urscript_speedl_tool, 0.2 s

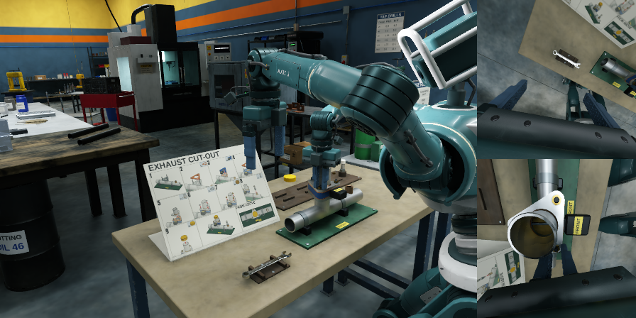R 251 401 1033, 0 100 0, 79 0 -61, 18. L 55 219 751, 0 100 0, 60 0 80, 110. Base. Camera 554, -1 28 96, 100 4 0

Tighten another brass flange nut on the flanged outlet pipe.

speedl(in_tool([0.001, 0.007, -0.004, -0.01, -0.01, -1.96]), a=5) # right
rq_move(214) # right
speedl(in_tool([0.000, 0.000, 0.000, 0.00, 0.00, 0.00]), a=5) # left
rq_move(0) # left
set_base([0.000, 0.000, 0.00])
